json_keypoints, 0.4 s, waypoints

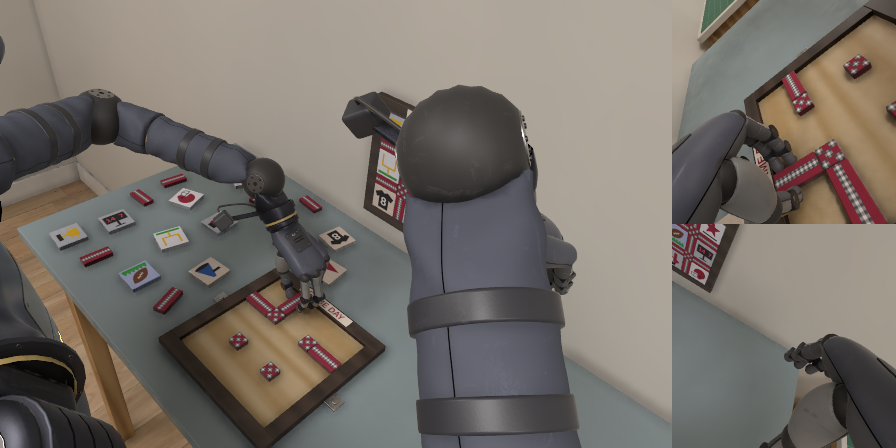R 437 -313 377, 0 0 -100, 100 0 0, 96, tips 15 -12 123, 21 106 124, 4 106 125, -13 107 122, -28 104 102. L 502 52 22, -1 -2 -100, -14 99 -2, 21, tips 15 -29 124, 24 -64 125, 6 -65 125, -10 -41 59, -22 -41 54. Camera 108 -479 721, 52 59 -62, 78 -62 7
{"right": {"points": [436.7, -312.6, 497.2, 378.7, -312.6, 377.3, 494.7, -312.6, 377.2], "thumb": [15.0, -12.1, 123.1], "index": [21.1, 105.7, 124.2], "middle": [4.0, 106.3, 125.3], "ring": [-12.5, 106.7, 121.6], "little": [-28.1, 104.4, 102.2]}, "left": {"points": [503.1, 54.0, 142.0, 498.7, 71.9, 21.7, 504.4, 31.5, 22.4], "thumb": [14.7, -28.7, 124.3], "index": [23.6, -64.0, 125.2], "middle": [5.8, -65.0, 125.2], "ring": [-9.8, -41.3, 59.0], "little": [-21.6, -41.1, 53.7]}}

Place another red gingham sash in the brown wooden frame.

{"right": {"points": [436.8, -312.7, 497.1, 378.8, -312.7, 377.2, 494.8, -312.7, 377.1], "thumb": [14.9, -12.0, 123.1]}, "left": {"points": [503.4, 54.2, 142.1, 498.5, 75.3, 21.7, 505.2, 28.3, 22.5], "thumb": [14.7, -24.9, 124.5], "index": [23.8, -68.6, 125.4], "middle": [5.8, -69.3, 125.5], "ring": [-9.9, -41.1, 59.6], "little": [-21.3, -41.1, 53.7]}}
